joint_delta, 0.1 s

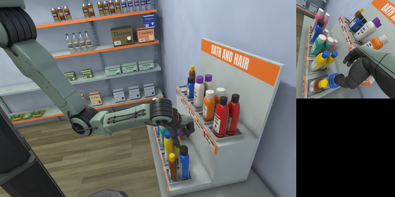R joints 67 19 93 34 -92 -69, 404 -452 230, 3 -13 -99, 99 12 1, 56, tips 19 18 149, 31 93 150, 8 93 150, -13 48 79. Torso joints 840. Base. Camera -33 -722 748, 60 62 -50, 66 -74 -12

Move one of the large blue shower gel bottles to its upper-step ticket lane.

R518506482495512492501t500500500i500500500m500501500r499500500 B500500500
